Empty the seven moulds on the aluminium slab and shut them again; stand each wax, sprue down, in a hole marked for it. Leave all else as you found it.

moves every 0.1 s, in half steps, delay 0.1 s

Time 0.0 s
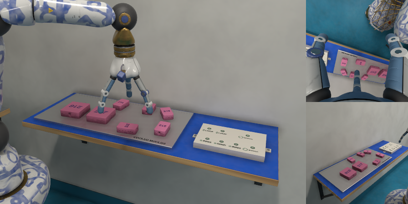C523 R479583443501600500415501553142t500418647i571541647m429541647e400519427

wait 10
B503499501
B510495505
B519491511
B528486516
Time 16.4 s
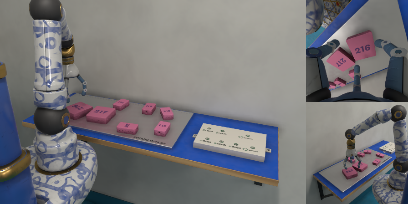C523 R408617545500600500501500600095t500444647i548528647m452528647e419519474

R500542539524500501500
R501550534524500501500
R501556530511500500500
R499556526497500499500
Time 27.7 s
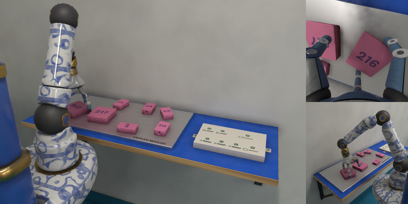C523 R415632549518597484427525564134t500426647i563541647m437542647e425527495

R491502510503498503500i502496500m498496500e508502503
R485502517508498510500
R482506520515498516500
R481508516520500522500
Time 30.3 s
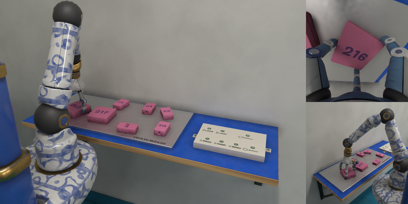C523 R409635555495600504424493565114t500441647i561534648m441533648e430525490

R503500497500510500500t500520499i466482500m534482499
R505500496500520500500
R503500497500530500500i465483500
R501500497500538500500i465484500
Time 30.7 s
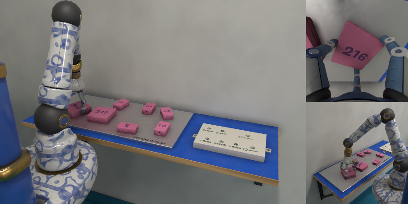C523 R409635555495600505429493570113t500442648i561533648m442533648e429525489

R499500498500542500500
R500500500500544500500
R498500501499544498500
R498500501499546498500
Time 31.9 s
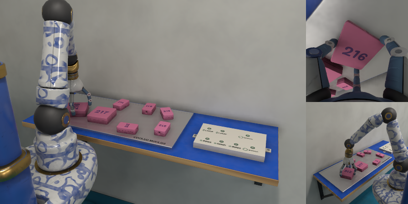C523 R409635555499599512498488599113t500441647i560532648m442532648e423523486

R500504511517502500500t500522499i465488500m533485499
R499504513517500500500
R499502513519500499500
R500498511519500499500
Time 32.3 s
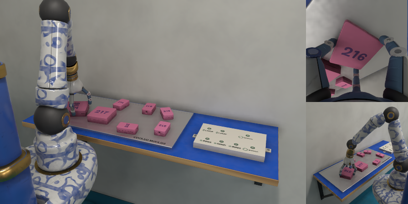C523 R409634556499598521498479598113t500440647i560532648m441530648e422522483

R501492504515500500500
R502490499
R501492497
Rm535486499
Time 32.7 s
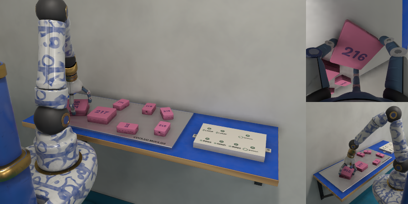C523 R409633557499596528498472596113t500441648i559533648m441531648e421520479

R500498500502500499500
R500498500
Rt500520499i468487500m534488499
Rt500512500i477492502m525493501
Rt500507500i484496502m518497502
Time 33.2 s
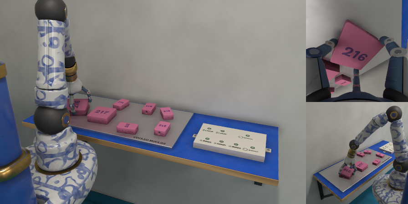C523 R409633557499596529498471596113t500441648i559534648m441531648e421520478

Rt500503500i488498501m513498501
Rt500501500i491499501m510499501
Rt500499500i493500501m508500501
Rt500498500i494500501m507501501
Rt500498500i495501501m505501501
Ri497499501m504499501
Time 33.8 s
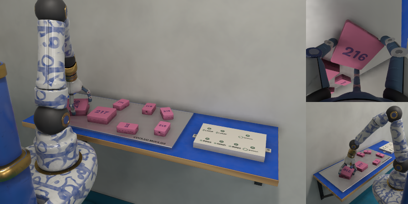C523 R409633557499596529498471596118t500439648i561535648m440534648e421520478

Rm503499501
Ri498499500m503499500
Rt500499499
Rm503500500
Rt500499500
hold
R500494500496500500500m502500500
R498482501489500500500i498500501
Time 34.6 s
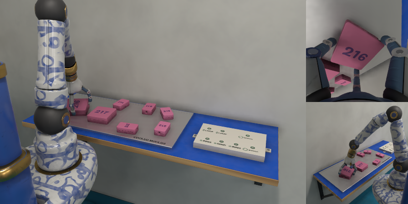C523 R409633557499596529498471596119t500437647i562535648m440533648e421520478

R498464494480500499500
R499448481473500498500
R500442468470500499500
R500444457472500500500m503500501
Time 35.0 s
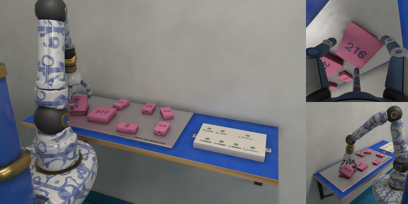C523 R409624553500599513498487599118t500437647i561535648m440533647e421520478

R502456450477500501500t500501500i499499500
R501466444478500500500t500498499i503502498m500501499
R501478454485500500500t500504499i498499498m504498499
R500490478t500507499i494497498m507496498
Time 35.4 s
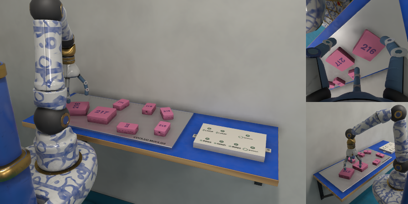C523 R409615542500600497498503600118t500437647i561535648m442534648e419518473

R500498494i491495499m509495499
Rt500499500i490494500m504498500
Rt500497500i495497500m504498500
Rt500498500i496497500
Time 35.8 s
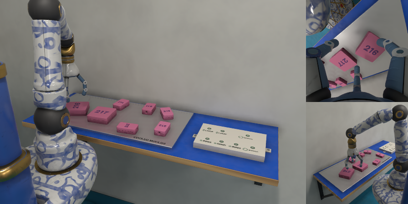C523 R409615540500600495498505600101t500442647i551529647m450529646e419518471

R502504510502500499500t500502500i498499500
R500514532506500500500t500504500
R500526549513500501500i495497500m505497500
R500538554522500500500t500501500i499500500m500499500
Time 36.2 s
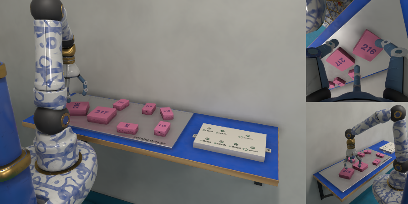C523 R409616543500600497498503600097t500442646i549528646m452528646e419519474

R499546546526500501500t500501500m499500500
R498554539530500501500
R499558530526500501500
R498550522504500500500
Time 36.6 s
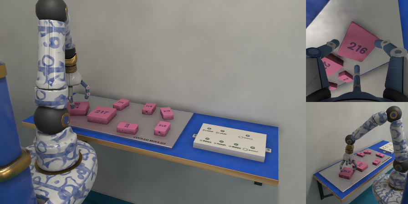C523 R409628555500599517498483599094t500444646i547528647m452527646e421520479

R500536517487500501500
R500518511489500500500
hold
Rt500505500m500502501
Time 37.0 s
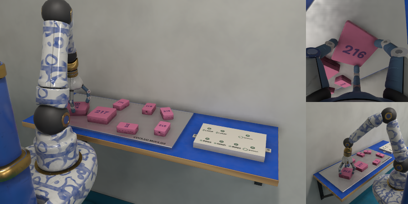C523 R409633558500599513498487599097t500440646i548527646m452526646e422523487

Rt500506500
Rt500503501i505504501m496505502
R501508504t500496501i511508501m490508502
R501492504t500490501i518512500m483513501
R502454506t500482499i521513498m475517498
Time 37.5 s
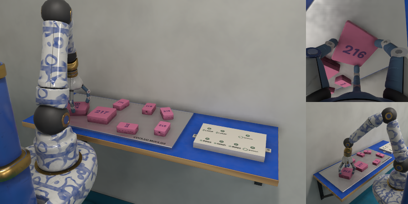C523 R409632558500599513498487599099t500440647i550529647m452527647e422523486

R501432502t500484499i513507499m483511497
R499456496i505502500m494503499
Rt500496500m501498501
R501498502
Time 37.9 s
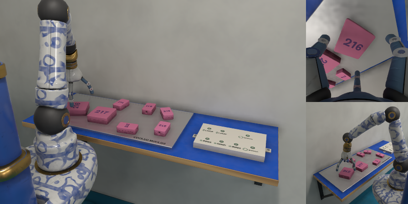C523 R409623558500599513498487599142t500421646i570541646m429542645e422521481

R500498500
R502498499497500499500
R503498497489502500500
R503498497487504501500
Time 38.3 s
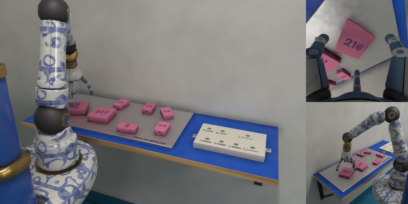C523 R409623558500599512498488599142t500420646i569540646m431540647e422521482

R503500497491502499500
hold
R500500500500500500500
hold
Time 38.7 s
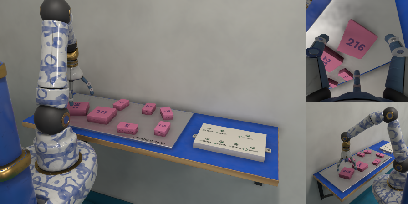C523 R409622557500600505500495600142t500420646i569540646m431540647e422522484

R500510500
R498532501500498500500
R498548501
R498550501
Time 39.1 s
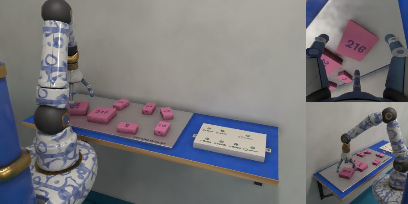C523 R409627558500600505499495600142t500420646i569540646m431540647e423523486

R499540498
R499524498
R500514500
hold
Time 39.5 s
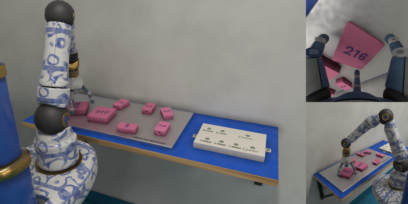C523 R409635558500600505499495600142t500420646i569540646m431540647e423525490

hold
hold
Rt500506500i496497500m504498500
Rt500511500i491495500m509495500
Rt500512500i489494500m510494500
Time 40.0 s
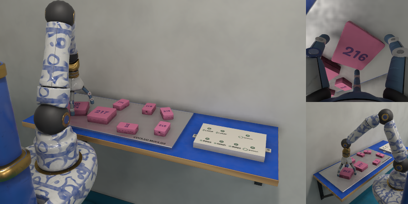C523 R409635558500600505499495600137t500424647i566538647m433538647e423525491

Rt500509500i490494500m509494500
Rt500506500i501501500m505497500
Rt500504500m499501500
Rt500505500
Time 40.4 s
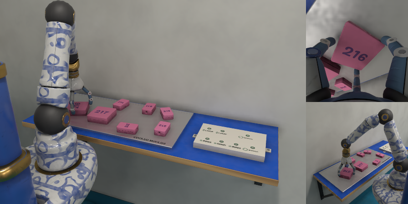C523 R409635558500600505499495600121t500435647i562535646m440534646e423525491

Rt500506500
Rt500506500
Rt500498500i496498501m503498501
Rt500503501i484491503m515491502
Rt500514500i471483502m528484501
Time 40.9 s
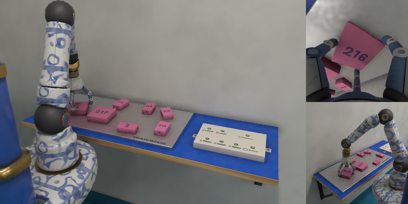C523 R409635558500600505499495600118t500440647i562536647m439535647e423525491

Rt500522499i463479499m537480498
hold
R501500497503500501500
R500498496511500500500i464482499
R501498497515500500500
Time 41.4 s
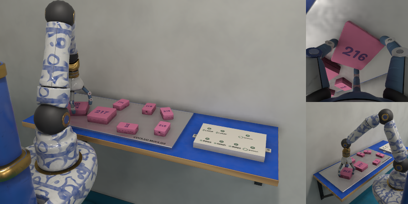C523 R409635558500600506499494600113t500442647i560533647m441532647e423525490

R501500502517500500500
R500502506515500500500
R500504511517500500500
R500504511517500500500t500522499i464484499m536485498
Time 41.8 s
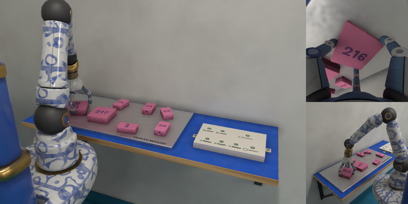C523 R409634558500599515499485599113t500441647i560532647m441531647e422523486

R499500509520500501500
R499498509518500502500
R500494504513500499500i464486499
R501494502
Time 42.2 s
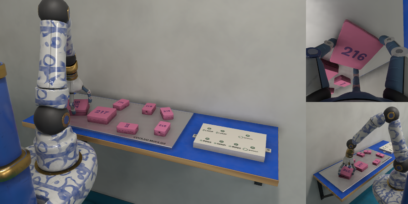C523 R409633558499597524499476597113t500440647i560531648m441530647e421521482

hold
hold
hold
R501498502500500500500t500516500i471490500m529490500
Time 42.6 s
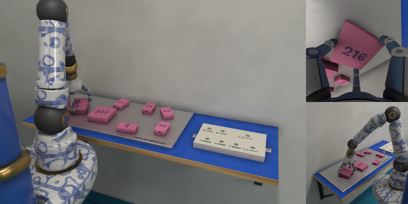C523 R409632558500596527499473596113t500441647i560531648m441530647e421521481

Rt500512500i476493501m524493501
R501498502502500499500t500509500i479495501m521495501
R501498502t500508500i482496501m518496501
Rt500506500i484496501m516497501
